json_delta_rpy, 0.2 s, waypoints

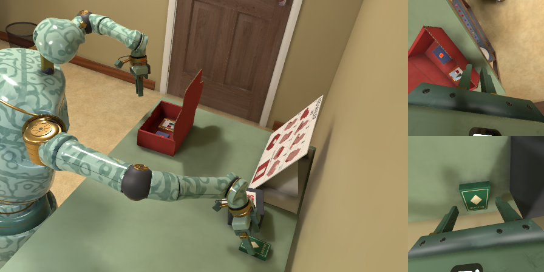R 725 -534 800, 40 -29 -87, 56 83 -2, 85. L 512 203 896, 6 -20 -98, -5 98 -20, 21. Base. Camera 147 -1265 1830, 34 73 -59, 94 -32 15

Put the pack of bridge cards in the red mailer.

{"right": {"position": {"x": 8.6, "y": -5.8, "z": -16.9}, "rotation": {"roll": -0.1, "pitch": -0.4, "yaw": 0.0}}, "left": {"position": {"x": -0.9, "y": -0.2, "z": 0.9}, "rotation": {"roll": 0.0, "pitch": -0.1, "yaw": 0.0}}, "base": {"forward": 0.0, "left": -0.1, "turn_left": 0.0}}
